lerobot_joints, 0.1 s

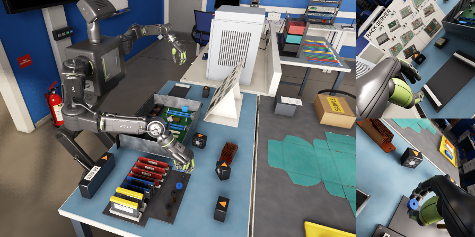R joints 76 56 -81 74 70 -50 22, 623 -384 50, 1 0 -100, 100 2 1, 16, tips 15 30 124, 24 62 126, 7 60 126, -10 41 57, -22 41 52. L joints 90 105 -74 125 95 -65 6, 350 403 192, 0 -1 -100, -96 26 0, 23, tips 15 -28 124, 24 -66 126, 6 -66 125, -10 -40 66, -21 -40 59. Torso joints 418. Base. Camera 787 -1040 745, -23 80 -56, 95 30 3
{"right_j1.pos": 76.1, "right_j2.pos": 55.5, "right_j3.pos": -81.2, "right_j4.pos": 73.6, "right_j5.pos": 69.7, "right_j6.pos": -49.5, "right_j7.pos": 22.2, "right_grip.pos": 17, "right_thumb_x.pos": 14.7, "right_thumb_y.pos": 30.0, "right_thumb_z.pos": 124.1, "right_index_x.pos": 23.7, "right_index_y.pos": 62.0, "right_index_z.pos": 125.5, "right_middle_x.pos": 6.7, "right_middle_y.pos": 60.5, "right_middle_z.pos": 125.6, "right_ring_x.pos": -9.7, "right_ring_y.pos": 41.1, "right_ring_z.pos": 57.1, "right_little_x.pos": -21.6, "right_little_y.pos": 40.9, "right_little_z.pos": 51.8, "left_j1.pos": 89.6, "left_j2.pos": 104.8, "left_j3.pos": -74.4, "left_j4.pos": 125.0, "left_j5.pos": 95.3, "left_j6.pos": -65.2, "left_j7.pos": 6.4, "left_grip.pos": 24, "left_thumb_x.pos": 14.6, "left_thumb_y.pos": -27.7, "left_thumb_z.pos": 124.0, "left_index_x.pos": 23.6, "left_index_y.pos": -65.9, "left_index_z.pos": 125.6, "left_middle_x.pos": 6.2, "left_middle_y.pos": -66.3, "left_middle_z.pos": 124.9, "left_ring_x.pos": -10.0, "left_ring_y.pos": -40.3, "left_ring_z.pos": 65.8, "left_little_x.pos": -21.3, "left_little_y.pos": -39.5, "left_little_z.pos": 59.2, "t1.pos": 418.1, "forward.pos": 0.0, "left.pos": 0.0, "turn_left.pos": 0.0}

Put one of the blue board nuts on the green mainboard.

{"right_j1.pos": 78.7, "right_j2.pos": 57.0, "right_j3.pos": -80.3, "right_j4.pos": 81.1, "right_j5.pos": 68.7, "right_j6.pos": -54.3, "right_j7.pos": 25.1, "right_grip.pos": 1, "right_thumb_x.pos": 16.0, "right_thumb_y.pos": 46.1, "right_thumb_z.pos": 119.1, "right_index_x.pos": 22.4, "right_index_y.pos": 54.3, "right_index_z.pos": 123.3, "right_middle_x.pos": 6.3, "right_middle_y.pos": 51.7, "right_middle_z.pos": 121.6, "right_ring_x.pos": -10.6, "right_ring_y.pos": 41.8, "right_ring_z.pos": 56.7, "right_little_x.pos": -21.3, "right_little_y.pos": 41.0, "right_little_z.pos": 51.4, "left_j1.pos": 89.5, "left_j2.pos": 104.8, "left_j3.pos": -74.4, "left_j4.pos": 125.0, "left_j5.pos": 95.3, "left_j6.pos": -65.2, "left_j7.pos": 6.4, "left_grip.pos": 24, "left_thumb_x.pos": 14.8, "left_thumb_y.pos": -27.1, "left_thumb_z.pos": 124.1, "left_index_x.pos": 23.5, "left_index_y.pos": -66.5, "left_index_z.pos": 125.2, "left_middle_x.pos": 6.6, "left_middle_y.pos": -66.4, "left_middle_z.pos": 124.9, "left_ring_x.pos": -10.0, "left_ring_y.pos": -40.4, "left_ring_z.pos": 66.0, "left_little_x.pos": -21.0, "left_little_y.pos": -39.5, "left_little_z.pos": 59.2, "t1.pos": 418.1, "forward.pos": 0.1, "left.pos": 0.1, "turn_left.pos": 0.0}
